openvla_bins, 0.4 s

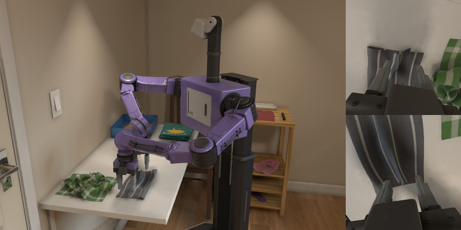R -154 245 1530, 0 95 31, -98 -6 19, 48. L -196 304 1348, 0 95 31, -98 -6 19, 48. Base. Camera 1526, 0 -95 -31

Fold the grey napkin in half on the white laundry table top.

145 99 119 128 128 128 131 145 99 119 128 128 128 131 128 128 128
